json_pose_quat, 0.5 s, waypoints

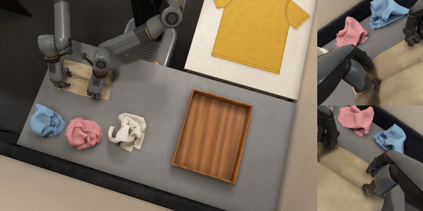R 567 -206 20, -6 17 -98, 100 4 -6, 30, tips 17 23 123, 26 70 125, 6 70 125, -15 70 121. L 569 -58 22, -6 -17 -98, -100 2 6, 36, tips 17 -21 123, 26 -73 124, 6 -73 124, -15 -74 121. Base. Camera 783 347 1165, -19 -6 -98, -30 95 0
{"right": {"position": [0.567, -0.206, 0.020], "rotation": [0.082, -0.693, -0.716, -0.040], "gripper": 0.030, "thumb": [0.017, 0.023, 0.123], "index": [0.026, 0.070, 0.125], "middle": [0.006, 0.070, 0.125], "ring": [-0.015, 0.070, 0.121]}, "left": {"position": [0.569, -0.058, 0.022], "rotation": [0.081, 0.699, -0.710, 0.041], "gripper": 0.036, "thumb": [0.017, -0.021, 0.123], "index": [0.026, -0.073, 0.124], "middle": [0.006, -0.073, 0.124], "ring": [-0.015, -0.074, 0.121]}, "base": [0.000, 0.000, 0.000]}

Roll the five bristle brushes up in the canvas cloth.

{"right": {"position": [0.570, -0.206, 0.017], "rotation": [0.085, -0.693, -0.715, -0.039], "gripper": 0.072, "thumb": [0.017, 0.004, 0.123], "index": [0.028, 0.090, 0.125], "middle": [0.006, 0.098, 0.123], "ring": [-0.017, 0.098, 0.119]}, "left": {"position": [0.573, -0.058, 0.022], "gripper": 0.071, "thumb": [0.017, -0.003, 0.123], "index": [0.027, -0.091, 0.125], "middle": [0.006, -0.091, 0.125], "ring": [-0.016, -0.091, 0.121]}}
